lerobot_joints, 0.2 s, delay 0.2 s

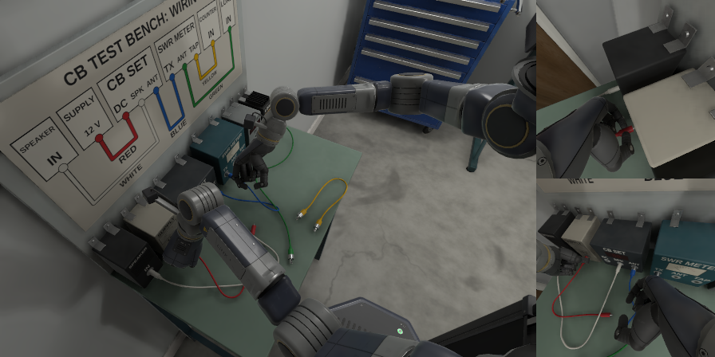R joints 44 61 -84 76 83 -63 41, 521 -98 950, -42 58 -70, 88 7 -47, 12, tips 18 28 106, 17 66 108, 7 44 74, -10 40 66, -21 39 60. L joints -14 41 -7 57 -15 -87 121, 620 92 888, 36 -38 -85, 1 -91 41, 0, tips 18 -36 106, 19 -56 108, 7 -45 62, -10 -43 56, -22 -42 51. Torso joints 670. Base. Camera 270 278 1602, 29 -53 -80, -88 -47 -1
{"right_j1.pos": 44.0, "right_j2.pos": 60.7, "right_j3.pos": -84.1, "right_j4.pos": 75.6, "right_j5.pos": 82.6, "right_j6.pos": -63.0, "right_j7.pos": 41.0, "right_grip.pos": 12, "right_thumb_x.pos": 17.7, "right_thumb_y.pos": 28.0, "right_thumb_z.pos": 106.2, "right_index_x.pos": 17.4, "right_index_y.pos": 66.2, "right_index_z.pos": 107.7, "right_middle_x.pos": 6.7, "right_middle_y.pos": 43.7, "right_middle_z.pos": 73.7, "right_ring_x.pos": -9.8, "right_ring_y.pos": 40.2, "right_ring_z.pos": 66.3, "right_little_x.pos": -21.5, "right_little_y.pos": 39.4, "right_little_z.pos": 59.6, "left_j1.pos": -14.5, "left_j2.pos": 40.6, "left_j3.pos": -6.8, "left_j4.pos": 57.0, "left_j5.pos": -14.9, "left_j6.pos": -86.7, "left_j7.pos": 120.8, "left_grip.pos": 0, "left_thumb_x.pos": 17.7, "left_thumb_y.pos": -35.9, "left_thumb_z.pos": 105.7, "left_index_x.pos": 18.7, "left_index_y.pos": -55.6, "left_index_z.pos": 107.7, "left_middle_x.pos": 6.7, "left_middle_y.pos": -45.3, "left_middle_z.pos": 62.4, "left_ring_x.pos": -9.9, "left_ring_y.pos": -43.0, "left_ring_z.pos": 56.0, "left_little_x.pos": -21.6, "left_little_y.pos": -42.3, "left_little_z.pos": 50.8, "t1.pos": 669.6, "forward.pos": 0.0, "left.pos": 0.0, "turn_left.pos": 0.0}

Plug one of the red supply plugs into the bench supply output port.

{"right_j1.pos": 43.9, "right_j2.pos": 60.7, "right_j3.pos": -84.1, "right_j4.pos": 75.4, "right_j5.pos": 82.7, "right_j6.pos": -63.0, "right_j7.pos": 40.9, "right_grip.pos": 13, "right_thumb_x.pos": 17.7, "right_thumb_y.pos": 27.9, "right_thumb_z.pos": 106.2, "right_index_x.pos": 17.4, "right_index_y.pos": 66.2, "right_index_z.pos": 107.6, "right_middle_x.pos": 6.7, "right_middle_y.pos": 43.1, "right_middle_z.pos": 73.3, "right_ring_x.pos": -9.8, "right_ring_y.pos": 40.2, "right_ring_z.pos": 66.1, "right_little_x.pos": -21.4, "right_little_y.pos": 39.3, "right_little_z.pos": 59.6, "left_j1.pos": -14.5, "left_j2.pos": 42.6, "left_j3.pos": -6.6, "left_j4.pos": 54.0, "left_j5.pos": -14.9, "left_j6.pos": -85.5, "left_j7.pos": 120.9, "left_grip.pos": 0, "left_thumb_x.pos": 21.7, "left_thumb_y.pos": -59.7, "left_thumb_z.pos": 90.6, "left_index_x.pos": 23.6, "left_index_y.pos": -33.6, "left_index_z.pos": 90.7, "left_middle_x.pos": 6.8, "left_middle_y.pos": -45.3, "left_middle_z.pos": 62.5, "left_ring_x.pos": -9.9, "left_ring_y.pos": -43.0, "left_ring_z.pos": 56.0, "left_little_x.pos": -21.5, "left_little_y.pos": -41.5, "left_little_z.pos": 50.3, "t1.pos": 669.6, "forward.pos": 0.0, "left.pos": 0.0, "turn_left.pos": 0.0}
